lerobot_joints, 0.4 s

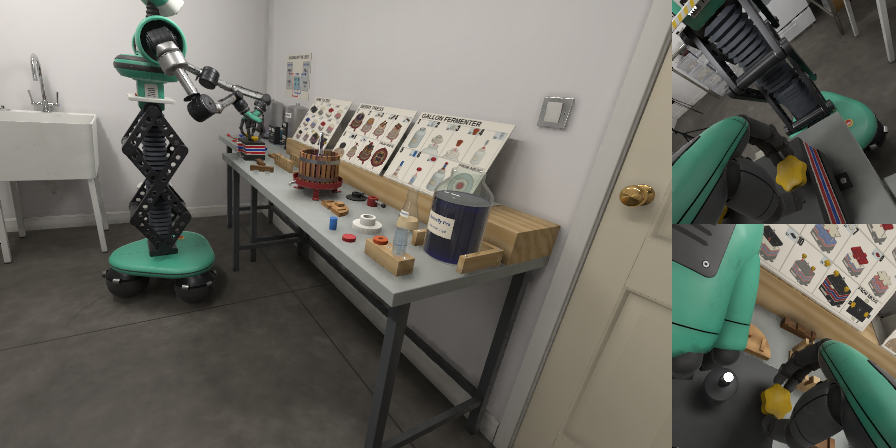R joints 26 23 -50 105 0 -86 64, 467 -73 912, 1 1 -100, 97 -23 1, 34, tips 16 20 125, 23 69 126, 6 69 126, -10 43 56, -22 41 51. L joints 65 -1 -66 29 79 -109 -145, 468 60 909, -1 -2 -100, 99 11 -1, 34, tips 18 -22 125, 24 -73 126, 6 -71 126, -10 -43 56, -22 -42 51. Torso joints 380. Base. Camera -155 -1998 1184, 50 79 -35, 86 -50 10
{"right_j1.pos": 25.9, "right_j2.pos": 22.8, "right_j3.pos": -49.6, "right_j4.pos": 104.6, "right_j5.pos": 0.5, "right_j6.pos": -85.6, "right_j7.pos": 63.8, "right_grip.pos": 36, "right_thumb_x.pos": 16.5, "right_thumb_y.pos": 19.5, "right_thumb_z.pos": 124.5, "right_index_x.pos": 23.2, "right_index_y.pos": 69.2, "right_index_z.pos": 126.3, "right_middle_x.pos": 6.0, "right_middle_y.pos": 68.6, "right_middle_z.pos": 126.5, "right_ring_x.pos": -9.9, "right_ring_y.pos": 43.0, "right_ring_z.pos": 56.1, "right_little_x.pos": -21.8, "right_little_y.pos": 41.4, "right_little_z.pos": 50.9, "left_j1.pos": 64.9, "left_j2.pos": -1.1, "left_j3.pos": -66.2, "left_j4.pos": 29.2, "left_j5.pos": 78.7, "left_j6.pos": -108.7, "left_j7.pos": -144.6, "left_grip.pos": 36, "left_thumb_x.pos": 17.6, "left_thumb_y.pos": -22.3, "left_thumb_z.pos": 124.5, "left_index_x.pos": 24.2, "left_index_y.pos": -72.9, "left_index_z.pos": 125.9, "left_middle_x.pos": 6.0, "left_middle_y.pos": -70.7, "left_middle_z.pos": 125.6, "left_ring_x.pos": -10.4, "left_ring_y.pos": -43.2, "left_ring_z.pos": 55.7, "left_little_x.pos": -21.8, "left_little_y.pos": -41.6, "left_little_z.pos": 51.1, "t1.pos": 379.8, "forward.pos": 0.0, "left.pos": 0.0, "turn_left.pos": 0.0}

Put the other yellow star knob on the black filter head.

{"right_j1.pos": 27.9, "right_j2.pos": 31.2, "right_j3.pos": -50.9, "right_j4.pos": 107.0, "right_j5.pos": 14.0, "right_j6.pos": -71.6, "right_j7.pos": 46.3, "right_grip.pos": 52, "right_thumb_x.pos": 16.0, "right_thumb_y.pos": 14.0, "right_thumb_z.pos": 124.5, "right_index_x.pos": 23.9, "right_index_y.pos": 78.7, "right_index_z.pos": 125.2, "right_middle_x.pos": 6.0, "right_middle_y.pos": 80.2, "right_middle_z.pos": 125.5, "right_ring_x.pos": -9.9, "right_ring_y.pos": 41.2, "right_ring_z.pos": 60.9, "right_little_x.pos": -21.3, "right_little_y.pos": 39.9, "right_little_z.pos": 55.7, "left_j1.pos": 59.0, "left_j2.pos": 8.3, "left_j3.pos": -58.8, "left_j4.pos": 43.7, "left_j5.pos": 82.4, "left_j6.pos": -102.6, "left_j7.pos": -121.4, "left_grip.pos": 49, "left_thumb_x.pos": 16.0, "left_thumb_y.pos": -16.1, "left_thumb_z.pos": 124.5, "left_index_x.pos": 23.6, "left_index_y.pos": -78.6, "left_index_z.pos": 125.9, "left_middle_x.pos": 5.9, "left_middle_y.pos": -78.0, "left_middle_z.pos": 125.6, "left_ring_x.pos": -10.4, "left_ring_y.pos": -41.3, "left_ring_z.pos": 61.2, "left_little_x.pos": -21.4, "left_little_y.pos": -39.9, "left_little_z.pos": 55.9, "t1.pos": 379.0, "forward.pos": 0.1, "left.pos": 0.0, "turn_left.pos": 0.0}
